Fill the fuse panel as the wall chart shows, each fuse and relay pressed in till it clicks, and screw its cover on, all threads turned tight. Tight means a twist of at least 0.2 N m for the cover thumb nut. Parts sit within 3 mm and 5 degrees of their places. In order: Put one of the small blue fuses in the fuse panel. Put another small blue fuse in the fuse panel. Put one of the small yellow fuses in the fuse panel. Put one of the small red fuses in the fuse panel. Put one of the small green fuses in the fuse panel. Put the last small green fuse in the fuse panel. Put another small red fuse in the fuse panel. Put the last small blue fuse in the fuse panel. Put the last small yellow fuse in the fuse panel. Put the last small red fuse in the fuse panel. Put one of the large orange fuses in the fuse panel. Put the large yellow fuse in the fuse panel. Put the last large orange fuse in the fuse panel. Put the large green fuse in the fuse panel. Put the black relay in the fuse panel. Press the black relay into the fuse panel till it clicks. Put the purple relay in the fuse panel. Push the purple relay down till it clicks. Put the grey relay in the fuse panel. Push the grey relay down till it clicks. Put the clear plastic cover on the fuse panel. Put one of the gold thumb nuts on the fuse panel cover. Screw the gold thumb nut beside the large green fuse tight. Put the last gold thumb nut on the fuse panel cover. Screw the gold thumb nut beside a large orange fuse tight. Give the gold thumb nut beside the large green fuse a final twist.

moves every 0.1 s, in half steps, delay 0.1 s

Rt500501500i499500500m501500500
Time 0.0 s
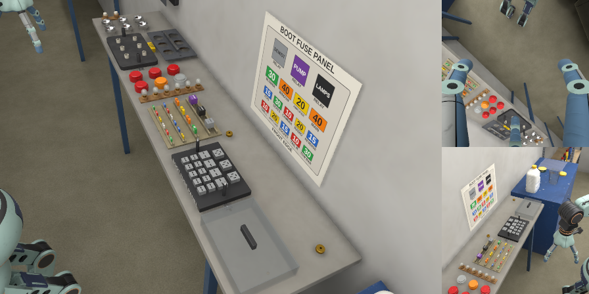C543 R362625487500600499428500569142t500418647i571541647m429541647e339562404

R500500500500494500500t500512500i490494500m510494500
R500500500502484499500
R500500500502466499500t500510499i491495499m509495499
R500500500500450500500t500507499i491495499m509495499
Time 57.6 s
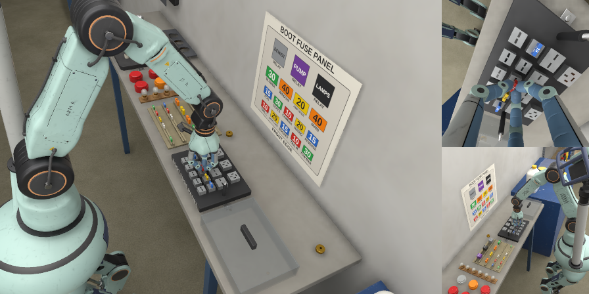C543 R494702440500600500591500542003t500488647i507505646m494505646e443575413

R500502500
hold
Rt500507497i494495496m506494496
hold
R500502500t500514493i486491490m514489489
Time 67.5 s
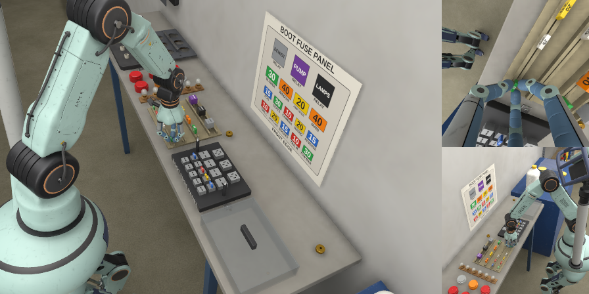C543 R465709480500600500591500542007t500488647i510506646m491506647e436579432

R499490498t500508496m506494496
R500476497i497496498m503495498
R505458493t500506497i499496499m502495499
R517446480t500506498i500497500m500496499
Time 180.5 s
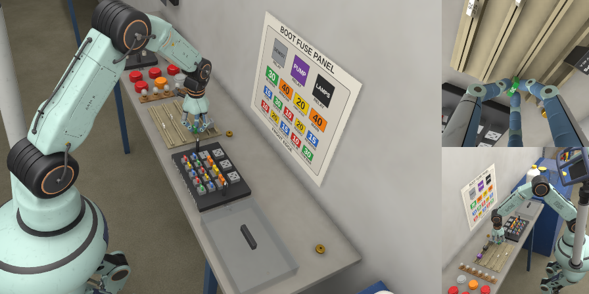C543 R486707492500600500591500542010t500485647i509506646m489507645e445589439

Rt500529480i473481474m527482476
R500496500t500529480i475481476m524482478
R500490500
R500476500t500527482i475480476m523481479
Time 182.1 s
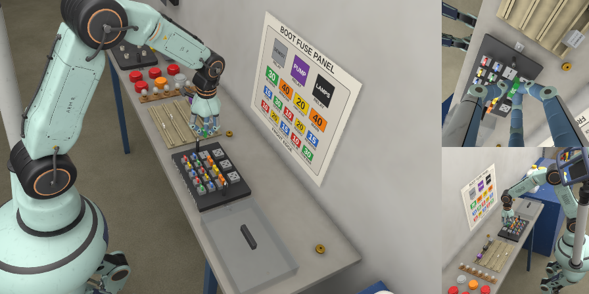C543 R495689461500600500591500543003t500487646i506506644m496506643e440575418

R503548492
R500532497
R500518500i477477477
R500510500
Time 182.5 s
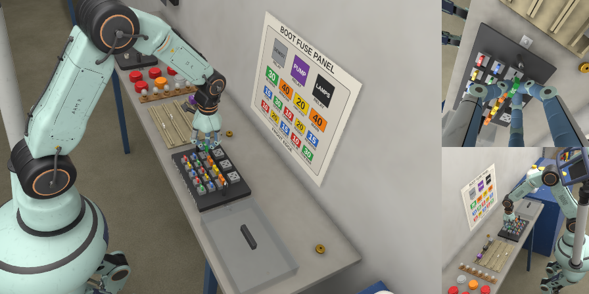C543 R496699459500600500591500542003t500487646i506505644m496506643e444578420

hold
hold
hold
R498502501500504500500t499534475i472475469m529479469
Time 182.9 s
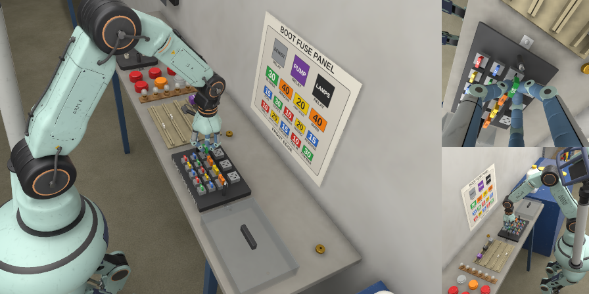C543 R496699459500600500591500542003t500487646i506505644m496506643e444578420

R498504501500506500500t499535473i470474466m530478466
R498506501500506500500t499535473i466479462m530478466
R500506500t499534474i465479463
R500506500t499534474
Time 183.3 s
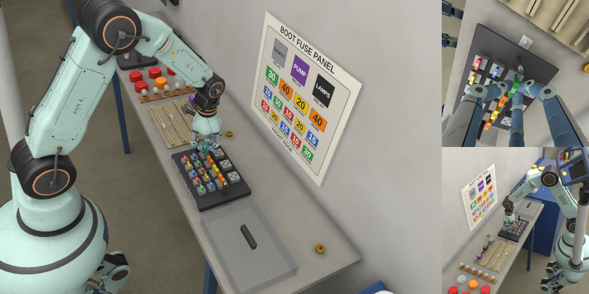C543 R496700459500600500592500539003t500488646i506505644m497507642e445578421

R500506500t499534474
R500506500t499534474
R500506500t499534474
Rt499534474
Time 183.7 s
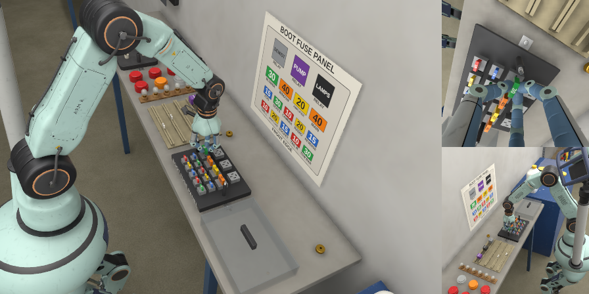C543 R496701459500600500592500539003t500488645i506506644m497507642e445579421

R500506500t499534474
Rt499534474
Rt499534474i466478463
Rt499534474
R502504499t499534474
R502500499t499534474
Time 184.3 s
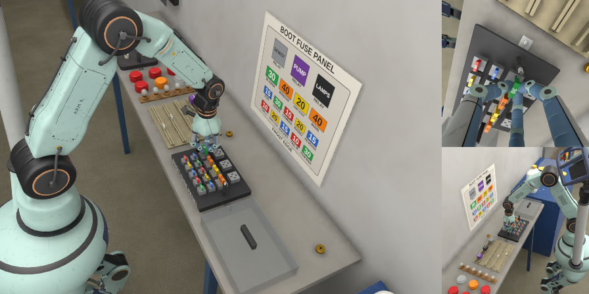C543 R496701459500600500592500539003t500488645i506506644m497507642e445579421

R500496500t499534474
R500494500t499534474
R500494500t499534474
R500494500t499534474
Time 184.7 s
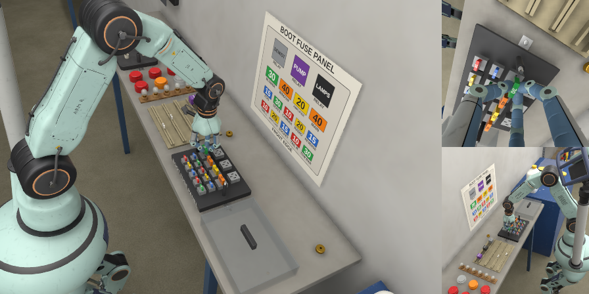C543 R496700459500600500592500539003t500488645i506506644m497507642e444578421

Rt499534474
Rt499534474
Rt499534474
Rt499534474
Rt499534474
Rt499534474
Rt499534474
R500502500500504500500t499534474
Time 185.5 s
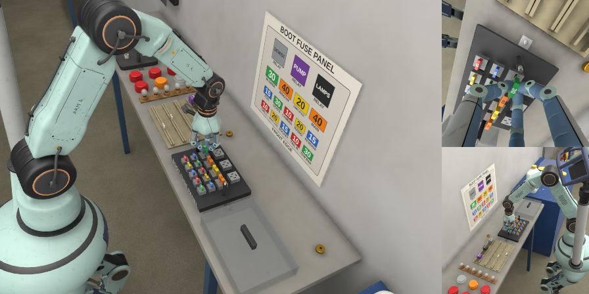C543 R496699459500600500592500539003t500488645i506506644m497507642e444578420

R498502501500508500500t499534474
R497504500500508500500t499534474
R499504498t499534474
R500506500t499534474
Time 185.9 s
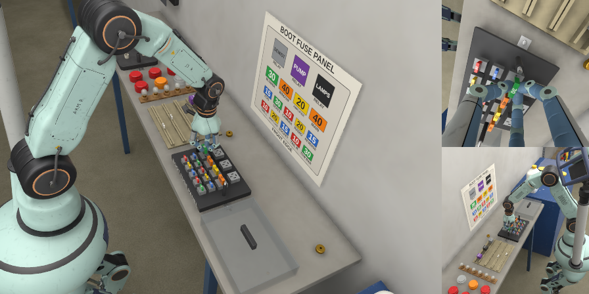C543 R495700459500600500594500535003t500488645i506506644m497507642e444578421

R501506502t499534474
R501506502t499534474
R500506500t499534474
Rt499534474
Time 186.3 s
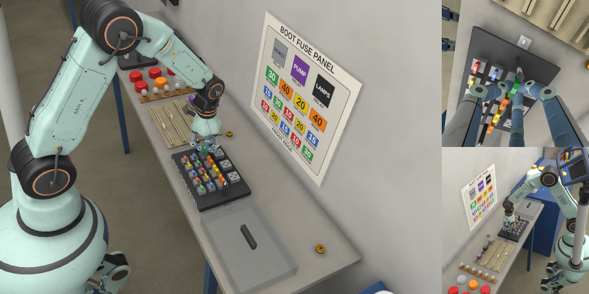C543 R495701459500600500594500535003t500488645i506506644m497507642e445579421

Rt499534474
Rt499534474
Rt499534474
R500504500t499534474
R500506500t499534474
R500510500t499534474
R500514500t499534474
R500518500
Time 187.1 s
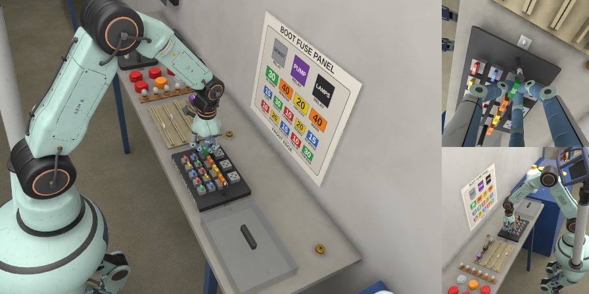C543 R496702459500600500594500535003t500488645i506506644m497507642e445579421

R498522501t499533474
R498526501t499533475
R500526500t500532476
R500522500
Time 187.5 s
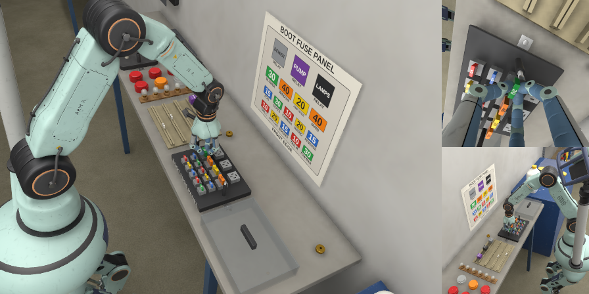C543 R496704459501600500594499535003t500488645i506506644m497507642e446580422

hold
hold
R498516501
R498510501
R500502503
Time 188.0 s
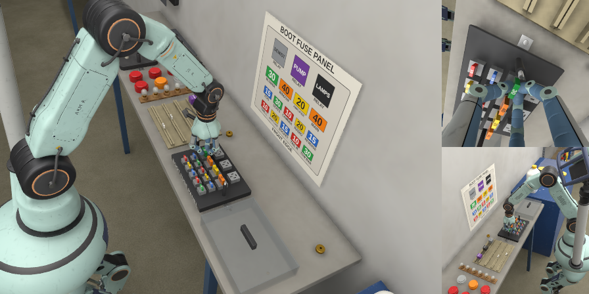C543 R495704459500600500594500535003t500489645i506506644m497507642e446580422

R500496503
R498496501
R498496501
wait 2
R500498503t500518490i480487485m517487486
Rt500499500i499500500m501500500
Rt500498500i502501500m499501500
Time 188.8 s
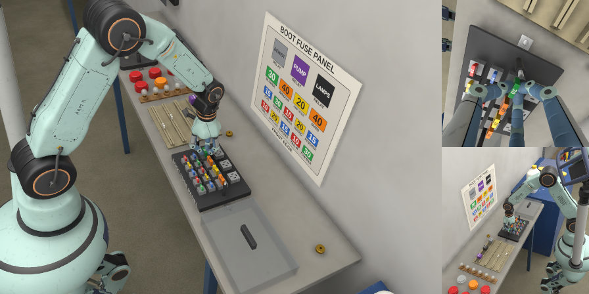C543 R495704459500600500594500535004t500488645i506506645m496507643e446580422

R498496501t500497500i503502500m497502500
R498490501t500490500i510505500m490504501
R500480500t500480500i516508501m481507502
R499462508t500486500i516507501m481506502
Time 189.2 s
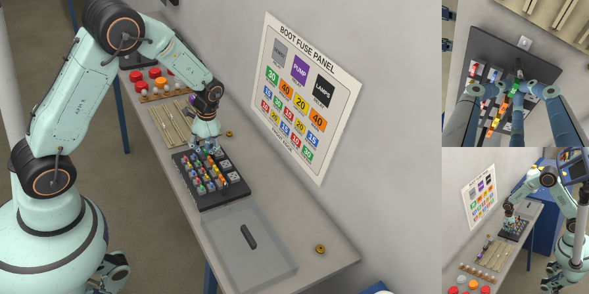C543 R495702459500600500594500535019t500480646i513510645m490511644e445579421

R500446521t500493501i511504501m487504502
R496444551500498500500
R494450582
R492468604498496501500
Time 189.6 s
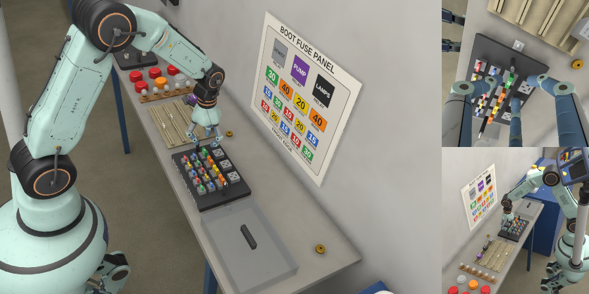C543 R495691467501600500594499535046t500468647i526516646m474516646e441577422

R492488610501496502500m499500500
R492500613501496502500i501500500
R492504610500496500500
R492512610502494499500
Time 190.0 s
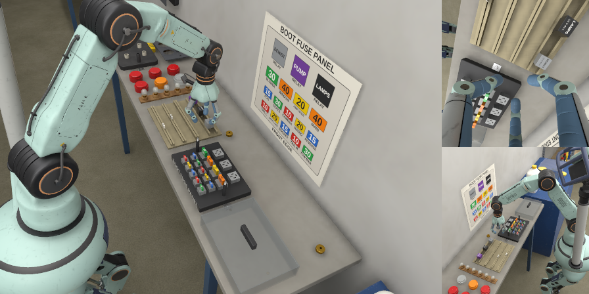C543 R493688491500600499592500538047t500468647i527516646m473516646e444585435

R493520609503494500500
R495528599
R495536586502496499500
R496538559
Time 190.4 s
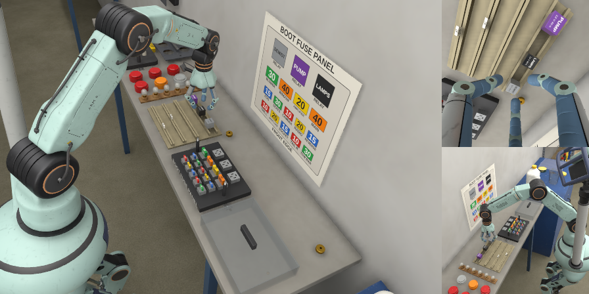C543 R491693513500600499591500541047t500468647i527516646m473516646e446597449

R496534532
R500524513
R500516503
hold
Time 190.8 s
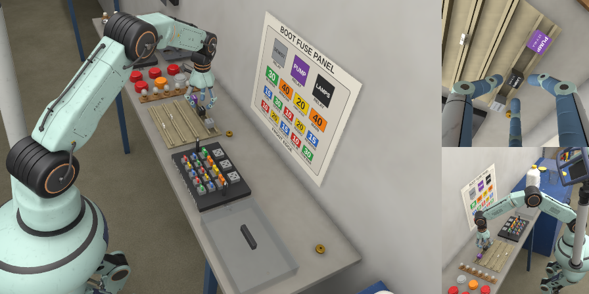C543 R490699520500600500591500542047t500468647i527516646m473516646e447602453

hold
R502500499
hold
R500502500
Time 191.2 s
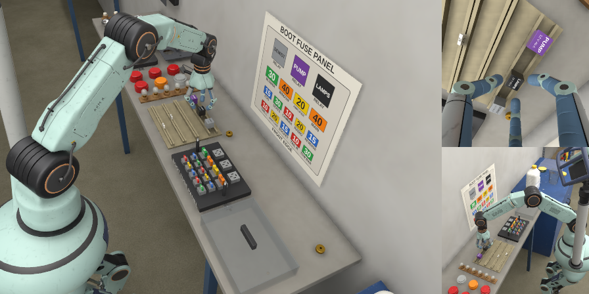C543 R490700520501600500591499542047t500468647i527516646m473516646e447602453

R500510500
R502516499
R503520497
R502522499
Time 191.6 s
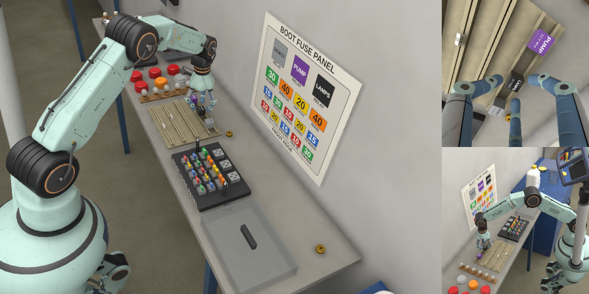C543 R491702520500600500591500542047t500468647i527516646m473516646e448603453

R500518500
R500512500
R500508500
hold
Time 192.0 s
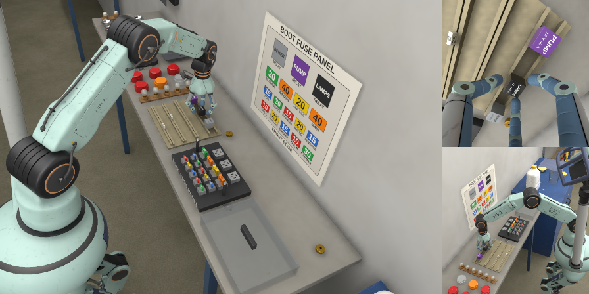C543 R491706519501600500591499542047t500468647i527516646m473516646e448604454

hold
hold
Rt500506500i496498500m504498500
hold
Rt500506500i496498500m504498500
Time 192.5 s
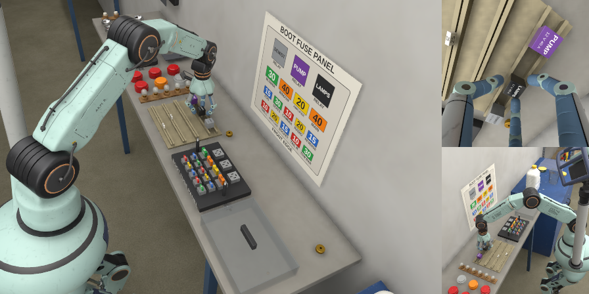C543 R491706519501600500591499542040t500473647i525514646m475515646e448605454

Rt500506500i496498500m504497500
Rt500505500i496498500m504497500
Rt500506500i496498500m504497500
Rt500506500i496498500m504498500
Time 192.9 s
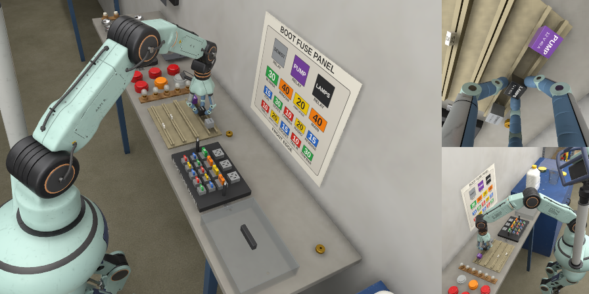C543 R491706519501600500591499542031t500479647i521513647m479512647e448605454

Rt500505498i495497498m505497498
Rt500512494i485491492m515491492
Rt500518489i476485485m524486485
R500496500t500519489i474485484m526486484
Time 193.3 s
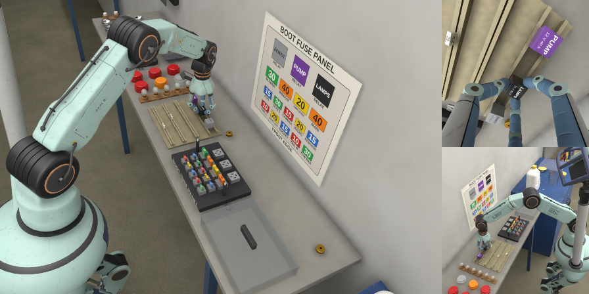C543 R491706519500600500591500542026t500482646i520511646m481511646e448605454

R500488500
R503472495
R507456483
R514450459
